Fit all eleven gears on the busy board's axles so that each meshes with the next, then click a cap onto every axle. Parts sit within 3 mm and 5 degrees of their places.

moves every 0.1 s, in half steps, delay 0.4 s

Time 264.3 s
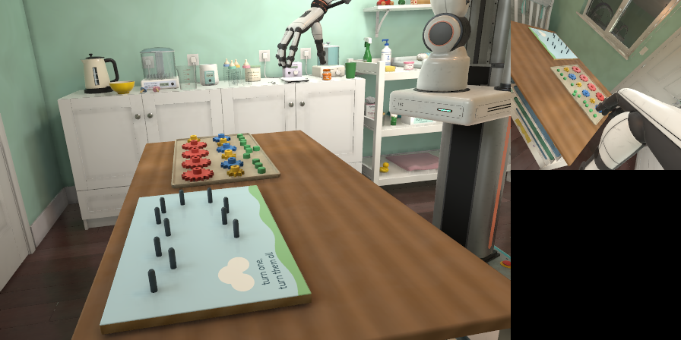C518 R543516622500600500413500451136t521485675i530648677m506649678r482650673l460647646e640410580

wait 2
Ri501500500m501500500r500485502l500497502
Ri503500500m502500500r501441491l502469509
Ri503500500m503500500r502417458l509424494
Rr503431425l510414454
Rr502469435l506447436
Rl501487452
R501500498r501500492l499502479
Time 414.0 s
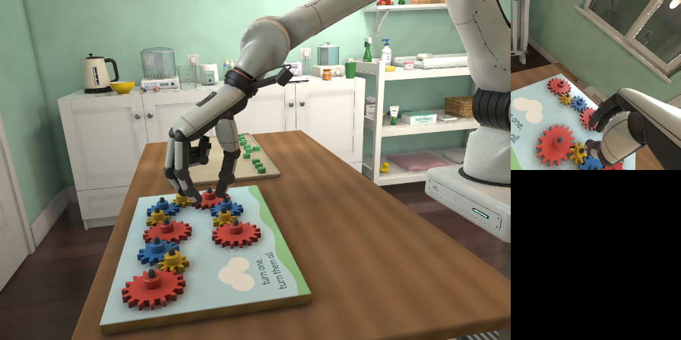C518 R472561422499600497404498471027t521543676i534590678m509590678r486557594l470555584e598463463

R533498605502514498500
R531498605502514498500
R531500605504514498500
R531498605504514498500
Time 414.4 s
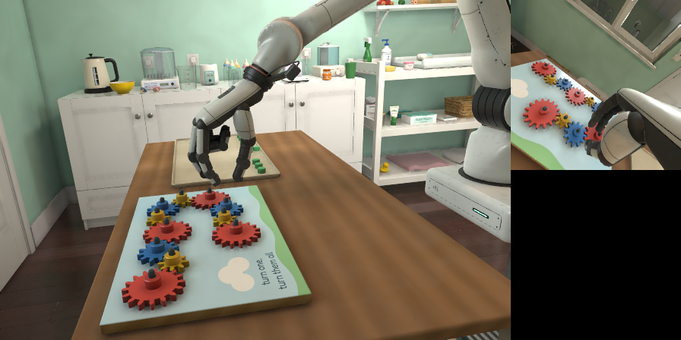C518 R479561445499600498402498481027t521543676i534590678m509590678r486557594l470555584e606458469

R533498605502514498500
R533498605502514498500
R531500605504512498500
R531508603504512498500
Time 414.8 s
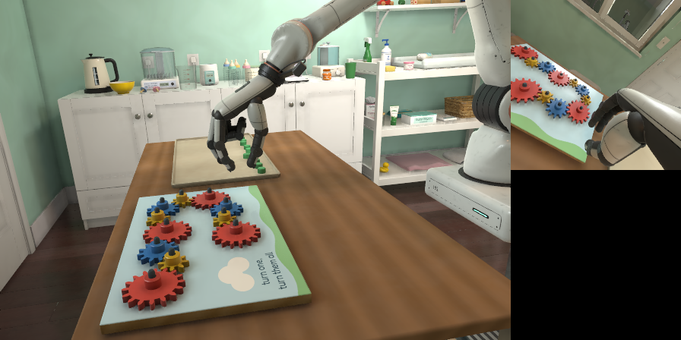C518 R486561468499600499400499492027t521543676i534590678m509590678r486557594l470556584e614455475

R529518595502512498500
R522532573502508498500
R514542549502506500500
R509538526502504500500
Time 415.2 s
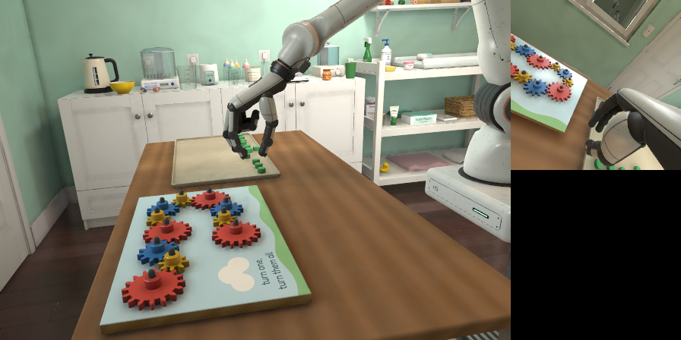C518 R493562490499600499400499502027t521543676i534590678m509590678r486557594l470556584e619453478

R504526510
hold
R500504500
hold
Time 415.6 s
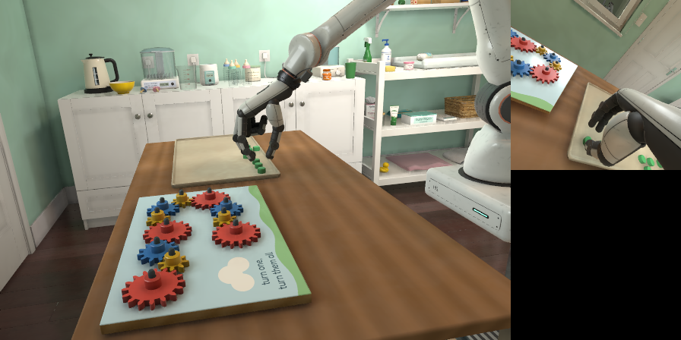C518 R497570501500600499400500507027t521543676i534590678m509590678r486557594l470556584e617454481

R502498500
R502500500
R502512504
R500526506
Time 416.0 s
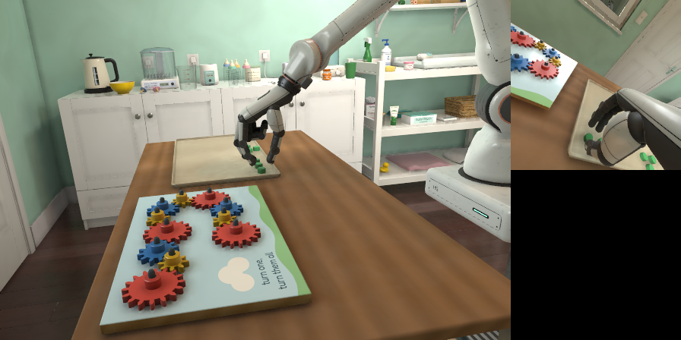C518 R497572502500600500400500507027t521543676i534590678m509590678r486557594l470556584e616454481

R500526504500502500500
R502518502
R502510500
R502504500
hold
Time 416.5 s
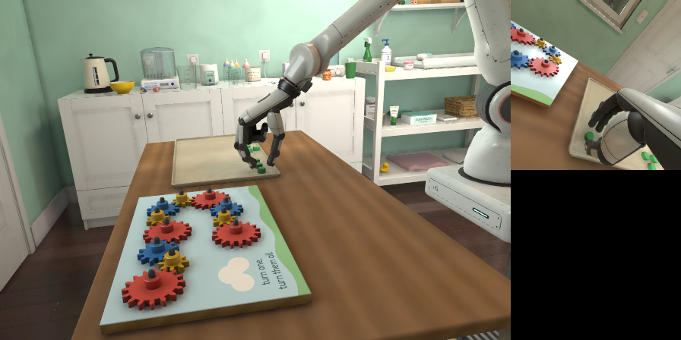C518 R497575503500600500400500507027t521543676i534590678m509590678r486557594l470556584e614455482

hold
Rt500504500i500494500m500495500
hold
Rt500504500i500494500m500494500
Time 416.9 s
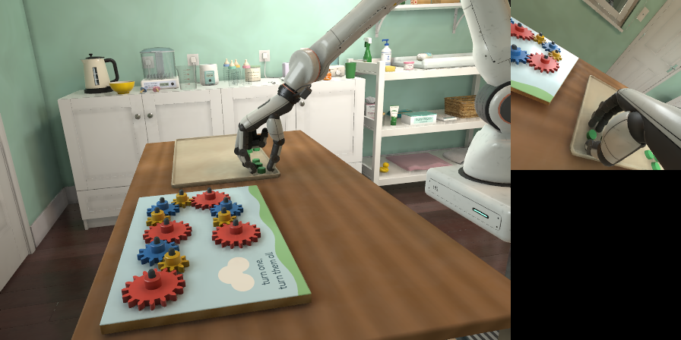C518 R497578503500600500400500508026t521543676i534590678m509590678r486557594l470555584e613456482

Rt500504500i500494500m500494500
Rt500501500i500494500m500494500
R502500500i500498499m500499499
Rt501506498i499498498m500499498r500500498l501500499
Rt501511497i499498498m500498498r500500496l501501496
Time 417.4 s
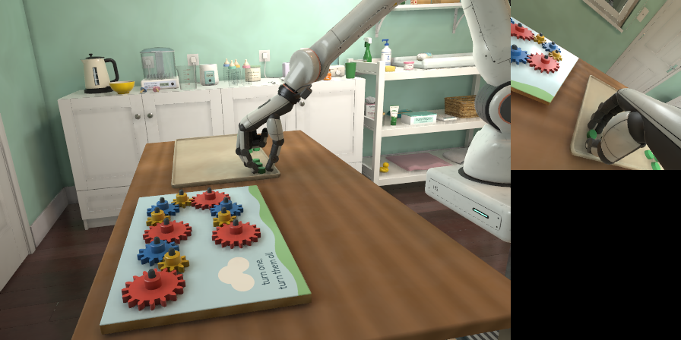C518 R497577503500600500400500508017t521546677i534584678m509585678r486557594l470556584e613456482

R500490500t501511497i499496499m500496498r500500496
R500474500r500500496l501501496
R498452492500498500500r500500496l501501497
R495434476500496500500i499495498r500500496l501501497
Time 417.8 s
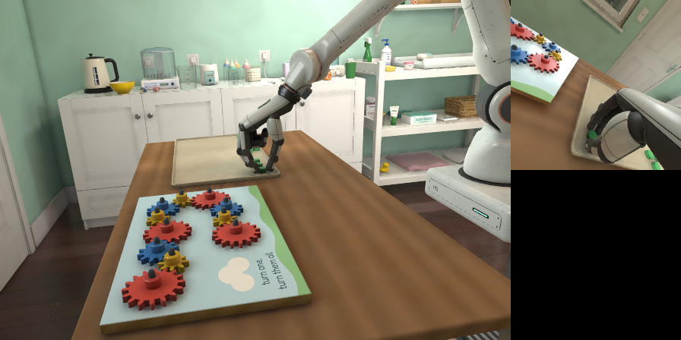C518 R497578503500600500400500508015t521546676i534582678m509583678r486557593l470556584e613456482

R486432453500494500500r500501496l500501497
R478446425500492500500r499501496l500500497
R473466405500490500500r499501496l500501497
R471480399500490500500
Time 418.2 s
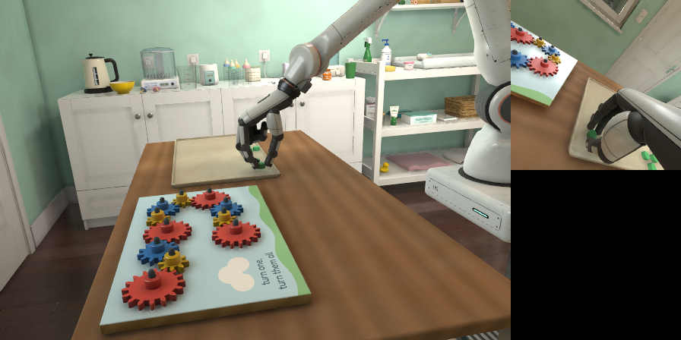C518 R497571501500600500400500507014t521548676i534582678m509583678r486557587l470557578e617454481

R469490397500490500500r500502497l500501497
R469496397500488500500
R471498397498488500500
R471500397498488500500r499502499
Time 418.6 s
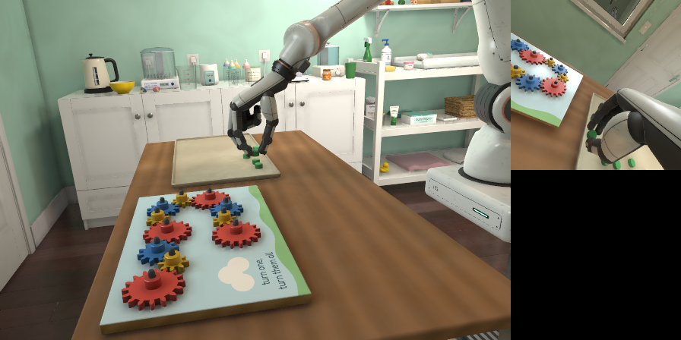C518 R491560484500600500400500500014t521547676i534582678m509583677r486558582l469558575e618454477

R471498395498488502500
R469498395498488502500
R471498397498486502500
R471498399496486502500
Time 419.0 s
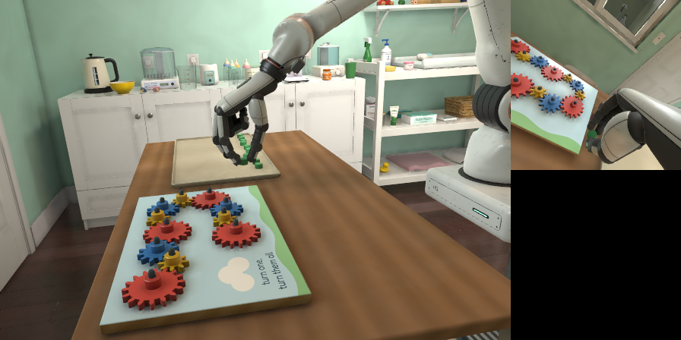C518 R484560462501600501400501492014t521547676i534582678m509583677r486559580l469559572e611456472

R471498397496488502500
R469498397498488500500
R469498397498488502500
R469498397498486502500
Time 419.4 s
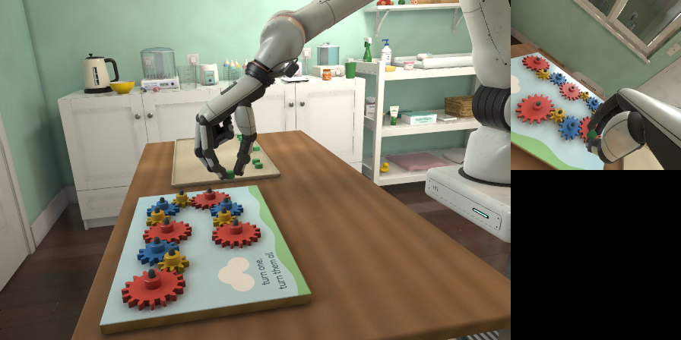C518 R477560439501600501402501482014t521547676i534582678m509583677r485561579l469559572e603460466

R471498397498486502500
R471498399498488502500
R469498399496490502500
R469498397496490502500
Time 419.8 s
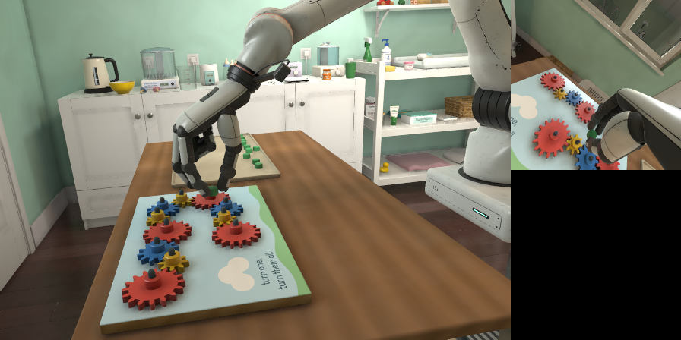C518 R470560416501600501404501473014t521547676i534582678m509583677r485561579l469559572e594467458

R469498397498488502500
R469498401498490502500
R472502411496492502500
R476508427496492502500
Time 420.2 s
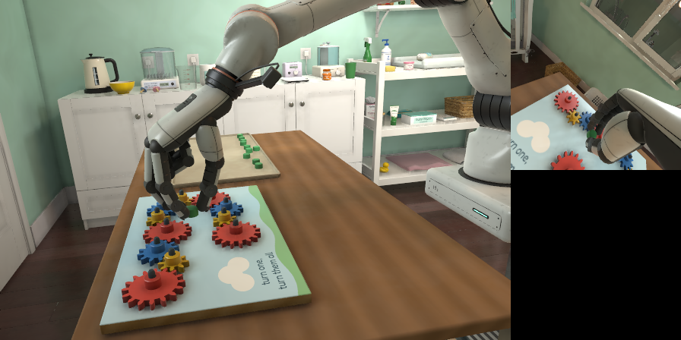C518 R463560393501600501406501465014t521547676i534582678m509583677r485561579l469559572e584477448

R484512451
R491514474498498502500
R496512492
R498504500
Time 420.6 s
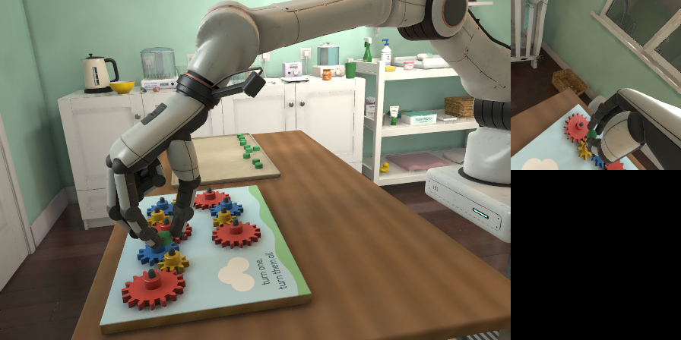C518 R457561372501600501409501458014t521547676i534582678m509583677r485561579l469559572e575494437

hold
hold
hold
hold
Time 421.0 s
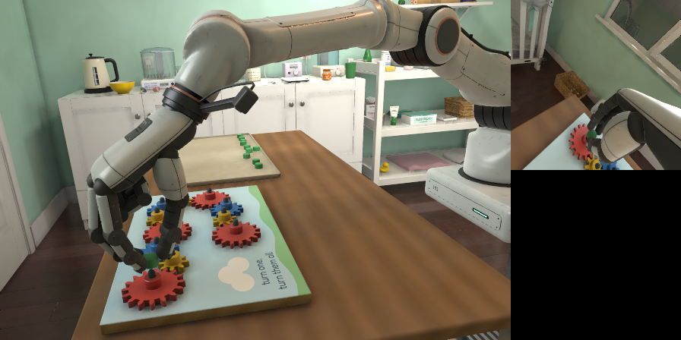C518 R455564367501600501410501457014t521547676i534582678m509583677r485561580l469559572e573499435

hold
R502498504
hold
R500496504
hold
